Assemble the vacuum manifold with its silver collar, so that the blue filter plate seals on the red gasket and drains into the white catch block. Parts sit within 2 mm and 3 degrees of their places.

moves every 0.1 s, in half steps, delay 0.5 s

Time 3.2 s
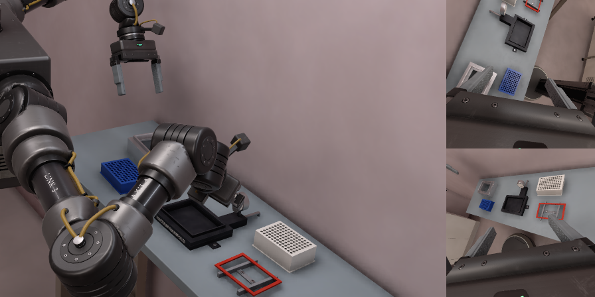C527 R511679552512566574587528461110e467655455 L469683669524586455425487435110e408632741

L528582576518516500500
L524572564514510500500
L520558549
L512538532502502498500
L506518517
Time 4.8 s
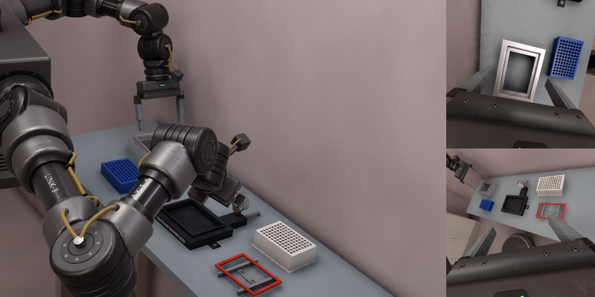C527 R511679553512566574587528461110e467655456 L481717700516594471413500450110e413642740

R512514498506512515500e499524504 L500500500
R516516498508514519500e501528506
R518522500509518521500e499532506
R520524503511520524500e499538508
R520528505513522528500e501542510
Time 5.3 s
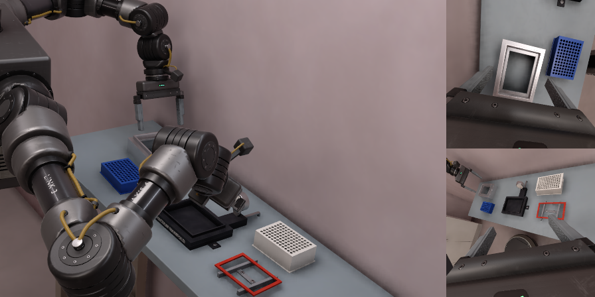C527 R512680552512565575584534457110e467658455 L481717700516594471413500450110e413642740

R521532509512522532500e504546515
R520538515514522534500e508550519
R521542521513522536500e511552524
R520546529515520540500e514556530
R519548539513520542500e523556537
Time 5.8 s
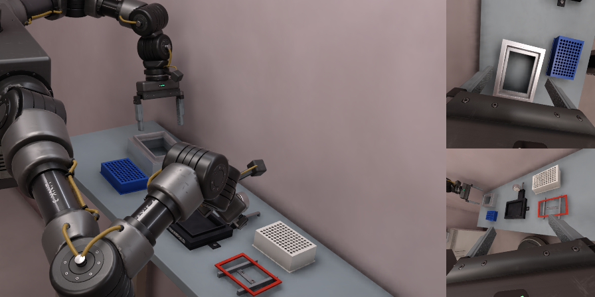C527 R516685552512561579568552449110e467665457 L481717700516594471413500450110e413642740

R516552548512518544500e527556542
R512554560510516546500e532556549
R509554570510512548500
R506552581506510547500
R500552591504508547500e549542571
